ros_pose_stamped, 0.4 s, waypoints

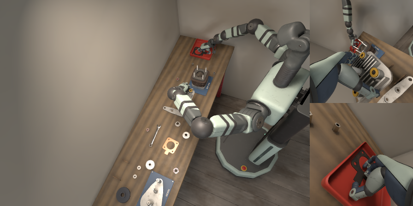R 649 -275 7, -1 1 -100, 96 27 -1, 30, tips 13 10 91, 13 69 91, 5 36 62, -9 34 55. L 465 222 252, 0 0 -100, -24 97 0, 81, tips 13 12 102, 18 -97 98, 4 -97 100, -10 -98 97. Base. Camera 51 688 1393, 41 -24 -88, -76 -63 -18
right_pose: {position: {x: 0.6492, y: -0.2749, z: 0.0068}, orientation: {x: -0.606, y: -0.795, z: 0.000, w: 0.008}}
right_gripper: {position: 0.0305}
right_thumb: {thumb_x: 0.0128, thumb_y: 0.0097, thumb_z: 0.0908}
right_index: {index_x: 0.0129, index_y: 0.0691, index_z: 0.0910}
right_middle: {middle_x: 0.0052, middle_y: 0.0365, middle_z: 0.0620}
right_ring: {ring_x: -0.0086, ring_y: 0.0335, ring_z: 0.0551}
left_pose: {position: {x: 0.4646, y: 0.2224, z: 0.2518}, orientation: {x: -0.122, y: 0.993, z: -0.001, w: 0.002}}
left_gripper: {position: 0.0806}
left_thumb: {thumb_x: 0.0133, thumb_y: 0.0116, thumb_z: 0.1018}
left_index: {index_x: 0.0180, index_y: -0.0972, index_z: 0.0985}
left_middle: {middle_x: 0.0036, middle_y: -0.0971, middle_z: 0.1002}
left_ring: {ring_x: -0.0101, ring_y: -0.0977, ring_z: 0.0974}
base: {forward: 0.0000, left: 0.0000, turn_left: 0.000}

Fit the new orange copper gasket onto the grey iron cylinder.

right_pose: {position: {x: 0.6486, y: -0.2744, z: 0.0291}, orientation: {x: -0.606, y: -0.795, z: 0.000, w: 0.008}}
right_gripper: {position: 0.0309}
right_thumb: {thumb_x: 0.0123, thumb_y: 0.0094, thumb_z: 0.0907}
right_index: {index_x: 0.0130, index_y: 0.0690, index_z: 0.0910}
right_middle: {middle_x: 0.0052, middle_y: 0.0365, middle_z: 0.0622}
right_ring: {ring_x: -0.0086, ring_y: 0.0335, ring_z: 0.0553}
left_pose: {position: {x: 0.4645, y: 0.2220, z: 0.2535}, orientation: {x: -0.122, y: 0.993, z: -0.001, w: 0.002}}
left_thumb: {thumb_x: 0.0119, thumb_y: -0.0135, thumb_z: 0.1048}
left_index: {index_x: 0.0174, index_y: -0.0809, index_z: 0.1032}
left_middle: {middle_x: 0.0038, middle_y: -0.0871, middle_z: 0.1022}
left_ring: {ring_x: -0.0111, ring_y: -0.0937, ring_z: 0.0994}
base: {forward: 0.0001, left: 0.0000, turn_left: 0.000}
